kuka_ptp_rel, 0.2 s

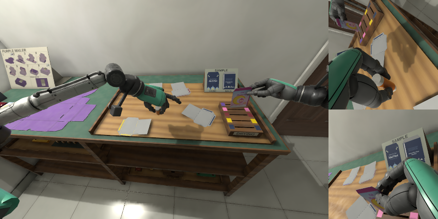R joints 63 24 -12 54 96 -72 4, 688 -165 900, -20 92 -33, 98 22 3, 0, tips 15 38 123, 23 49 125, 6 49 124, -10 43 55, -22 42 51. L joints 82 70 -67 118 88 -56 -40, 521 186 870, 35 12 -93, -20 98 5, 12, tips 15 -31 124, 21 -59 127, 4 -58 126, -20 -135 106, -20 -37 55. Torso joints 159. Base. Head 18 29. Camera 191 28 1204, 69 27 -67, 30 -95 -7

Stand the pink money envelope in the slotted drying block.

R: PTP_REL {A1 -0.15, A2 0.07, A3 0.08, A4 0.01, A5 0.06, A6 -0.06, A7 -0.12}
L: PTP_REL {A1 0.01, A2 -0.08, A3 -0.02, A4 -0.06, A5 -0.03, A6 -0.03, A7 0.02}
L: GRIP(0.0)
